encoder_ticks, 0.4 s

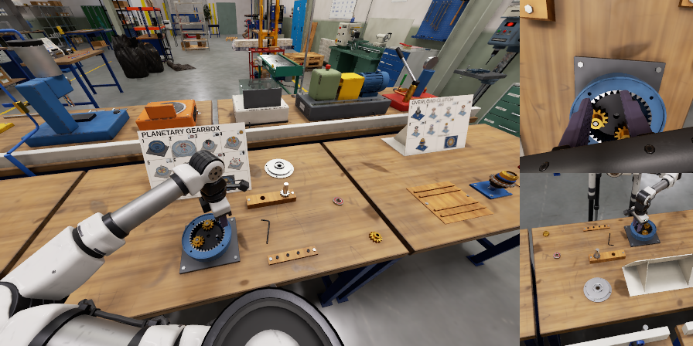R joints -97 91 83 132 84 94 18, 545 186 109, 1 -1 -100, -79 -61 0, 37. Torso joints 686. Base. Camera 252 13 604, 72 12 -68, 16 -99 0
939,3084,2987,3544,3004,3120,2253,37,686,0,0,2048

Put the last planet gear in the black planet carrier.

1142,3093,3013,3609,3012,3094,1915,37,690,0,0,2048
